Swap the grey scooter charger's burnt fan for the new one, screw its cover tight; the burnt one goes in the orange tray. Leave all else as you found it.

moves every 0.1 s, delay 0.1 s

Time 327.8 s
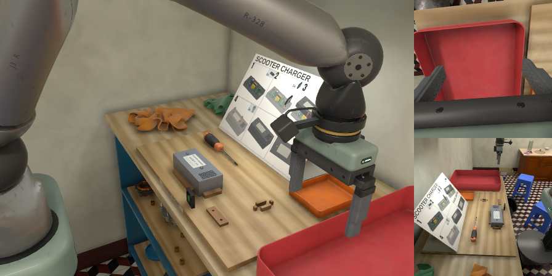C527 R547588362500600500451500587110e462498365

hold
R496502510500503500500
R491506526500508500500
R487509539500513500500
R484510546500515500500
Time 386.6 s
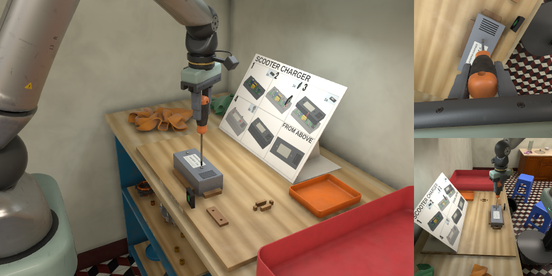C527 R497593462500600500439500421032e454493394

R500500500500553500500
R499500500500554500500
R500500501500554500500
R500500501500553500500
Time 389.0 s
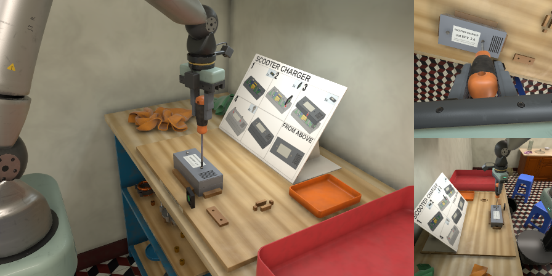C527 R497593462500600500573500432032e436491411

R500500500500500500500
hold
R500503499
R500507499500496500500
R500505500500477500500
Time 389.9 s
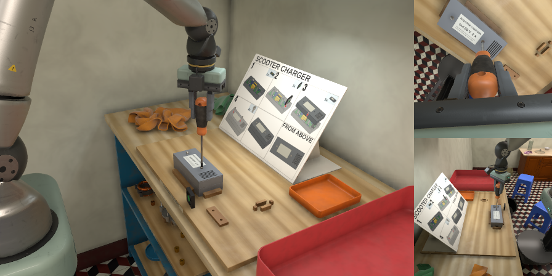C527 R497594462500600500598500480032e438491410

R500503501499445500500
R500503500500445500500
R500503500500445500500
R500503500500445500500
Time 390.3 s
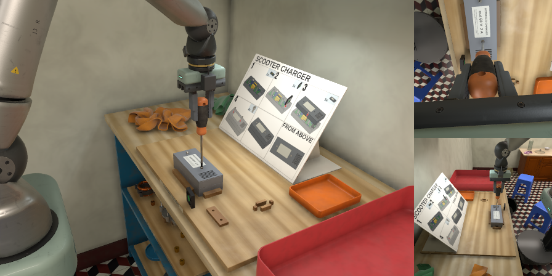C527 R497594462500600500574500568032e441491407

R500503500500445500500
R500503500500445500500
R500503500500444500500
R500503500500444500500
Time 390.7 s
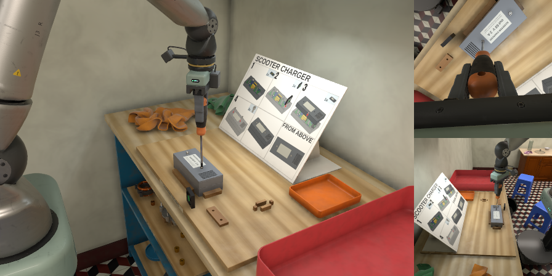C527 R497594462500600500499500600032e444491404

R500503500500445500500
R500504501500445500500e511503492
R500504501500445500500
R500504500500445500500
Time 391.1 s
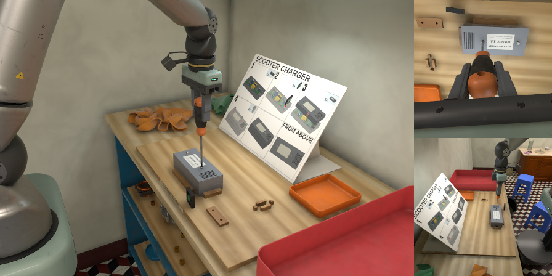C527 R497594462500600499432500574032e447491402

R500504500501445500500
R500504500501445500500
R500504500500444500500
R500504501500444500500
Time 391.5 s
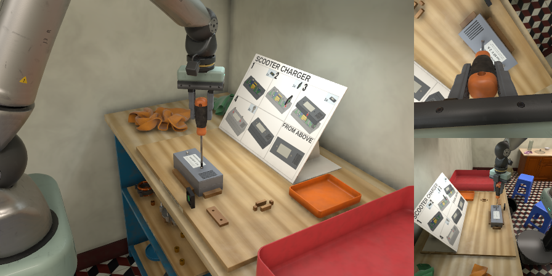C527 R497594462500600500400500499032e450492398

R500504500500445501500
R500504500500445501500
R500504500501445500500
R500504500501445501500
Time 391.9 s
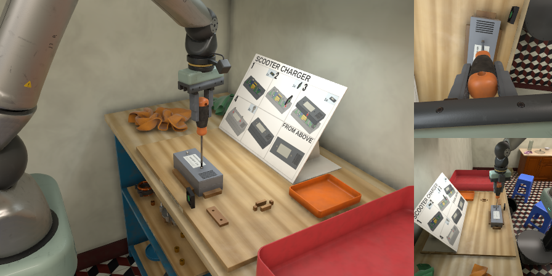C527 R497594462500600499442500419032e455494394

R500504500500445501500e517508487
R500504500500444500500
R500504500500445501500
R501504500500445501500
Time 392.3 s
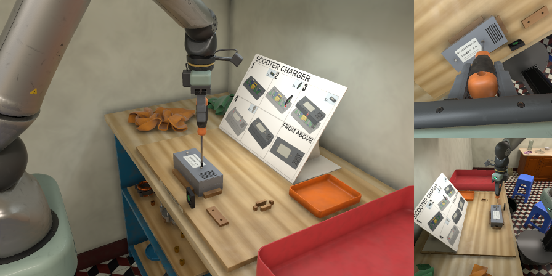C527 R497594462501600500512500401032e460496390

R501504500500449501500
R500504499501468500500
R500504500
R500504500500498500500
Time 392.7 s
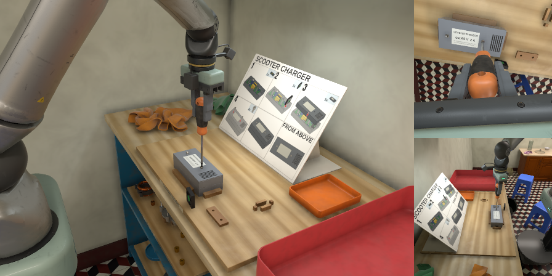C527 R497594462500600500572500430032e465499386

hold
R500503500
R500499500500505500500
R500495500500514500500
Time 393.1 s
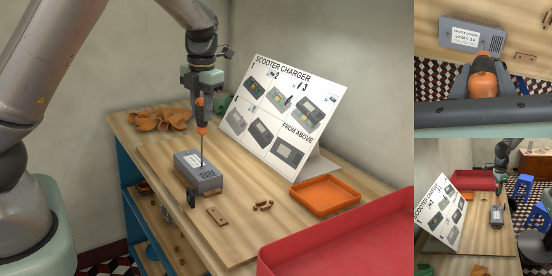C527 R497594462500600500572500431032e465499386

R500495500500530500500
R500498500500545500500
R500499501500552500500
R499499500500553500500
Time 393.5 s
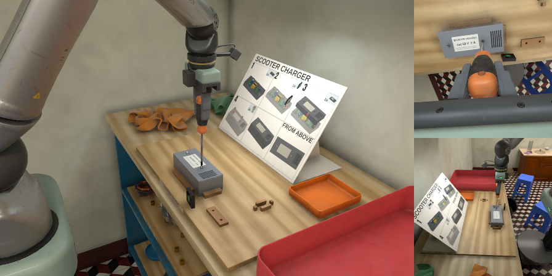C527 R497593462500600500527500404032e459496389

R500500500500553500500
R500500500500553500500
R500500500500553500500
R499499500500553500500
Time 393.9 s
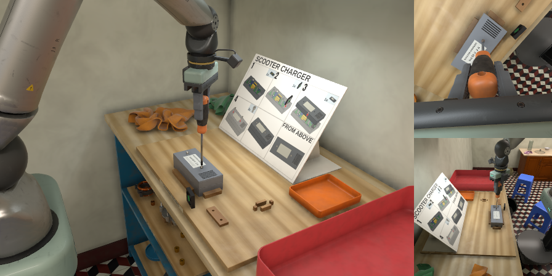C527 R497593462500600500457500410032e455494393

R499500500500553500500
R500500500500554500500
R500500501500554500500
R500500501500553500500
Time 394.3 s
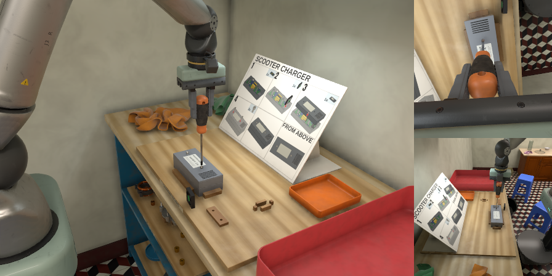C527 R497593462500600500402500481032e450492398

R500500500500553500500
R500500500500553500500
R500500500500553501500
R501500500500554500500
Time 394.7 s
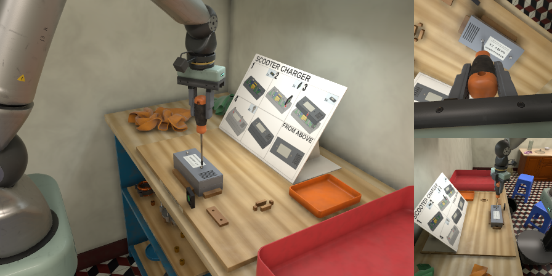C527 R497593463500600500413500550032e447491400

R501500500500554500500
R500500501500553500500
R500500500500553500500
R500500500500554500500
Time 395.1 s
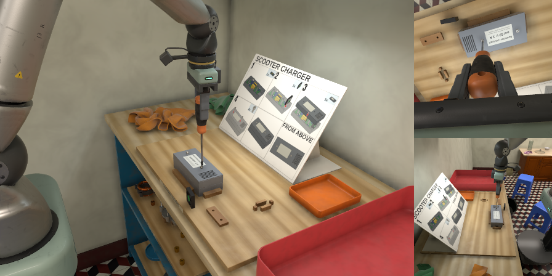C527 R497593463500600500478500598032e444491403

R500499500500553500500e497499503
R500499500500553500500
R500500499500553500500
R500500500500554500500
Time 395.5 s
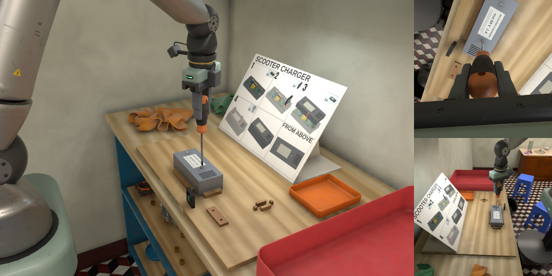C527 R497593463500600500557500582032e442491405

R500500500500554500500
R500500500500553499500
R500500500500553499500
R500500499500553500500
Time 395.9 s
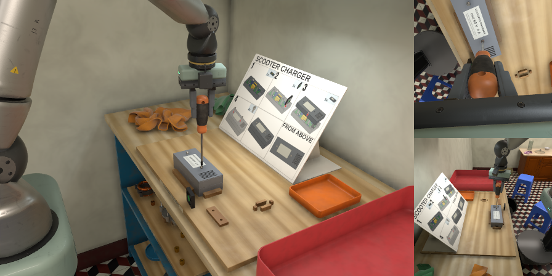C527 R497593463500600500600500504032e439491409

R500500499500553500500
R500500500500550500500
R499500500500531500500
R500500500500510500500
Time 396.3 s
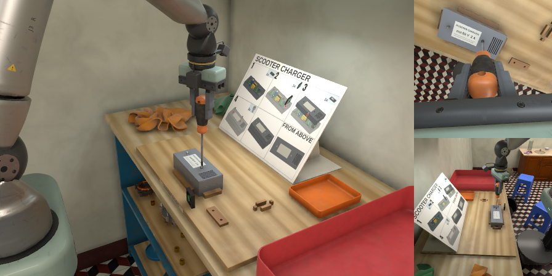C527 R497593462500600500576500435032e437491411

hold
R500499500500500500500
R500500500
R500504500
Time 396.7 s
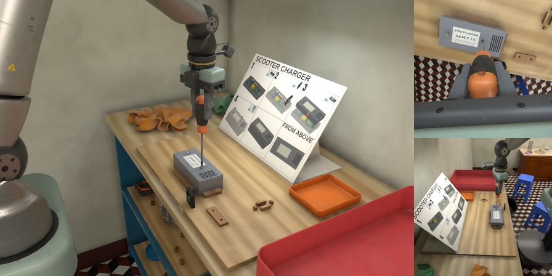C527 R497593462500600500573500432032e437491411

R500507500500496500500
R500505500500477500500
R500503500500456500500
R500503500500447500500
